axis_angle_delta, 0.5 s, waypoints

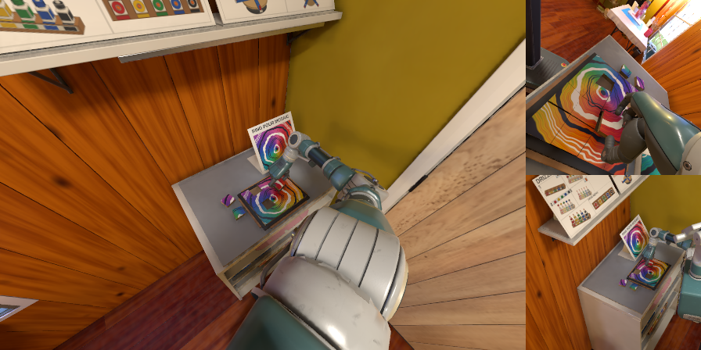R 346 -520 907, 3 -7 -100, 30 95 -5, 26, tips 16 18 107, 17 75 108, 6 45 63, -10 43 55, -22 42 51. Base. Head -53 49. Camera 98 -69 1557, 40 -52 -76, -80 -60 0

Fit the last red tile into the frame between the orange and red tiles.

position: 0.0 0.0 0.0; rotation: 0.28 0.96 0.01 8.5; gripper: 1.1; thumb: 0.0 0.5 -0.1; index: 0.1 -0.5 -0.1; middle: 0.0 0.0 0.0; ring: 0.0 0.0 0.0; little: 0.0 0.0 0.0
base: -0.1 0.0 0.0
head: 0.1 -0.1
